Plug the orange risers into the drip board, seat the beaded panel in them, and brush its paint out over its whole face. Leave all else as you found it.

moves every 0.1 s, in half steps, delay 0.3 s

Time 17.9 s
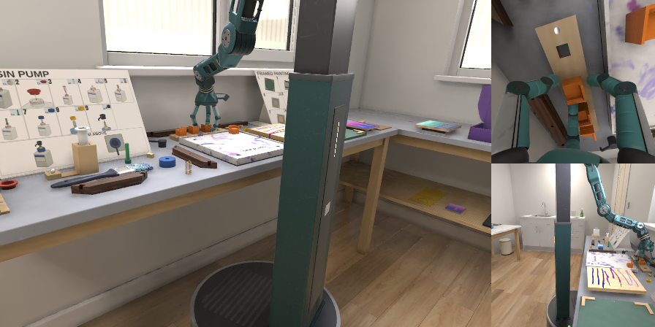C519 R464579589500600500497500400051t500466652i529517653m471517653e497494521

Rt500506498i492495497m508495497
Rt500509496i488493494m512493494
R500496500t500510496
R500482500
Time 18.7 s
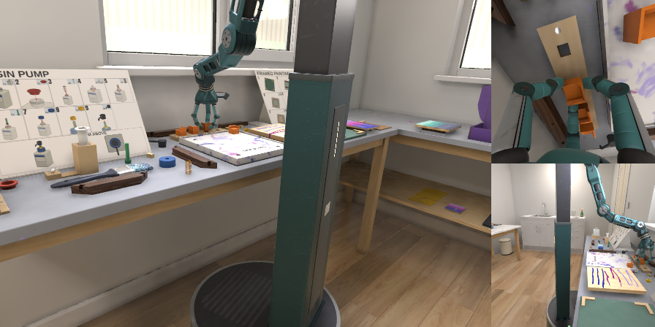C519 R464576589500600500497500400033t500475652i521512652m479512652e497494521

R505478410505504491500
R508494384506504489500
R510498380507504490500
R512500380506504492500
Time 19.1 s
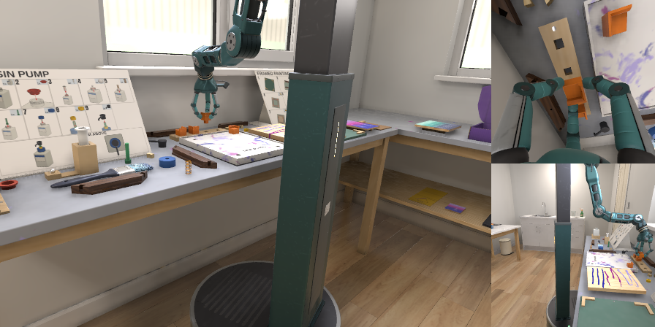C519 R465566583502600502496502400033t500475652i521512652m479512652e501497514

R513500382506504492500
R518500382506502494500
R521500384506502494500
R525500382506502494500
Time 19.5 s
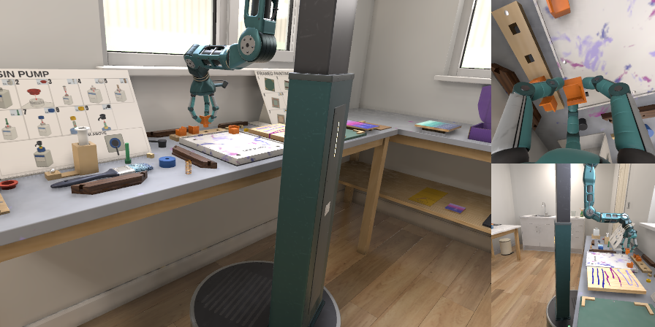C519 R467565558509599507493508401033t500475652i521512652m479512652e511499498

R527500383506500497500
R533498388505498498500
R539496394504498500500
R550496402500498504500
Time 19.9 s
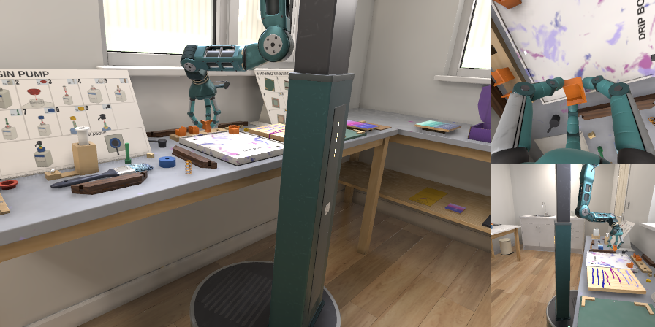C519 R472564534513598513492514401033t500475652i521512652m479512652e525498494

R561500412495494509500
R576506430487492511500
R585512448477494513500
R575512470474498511500
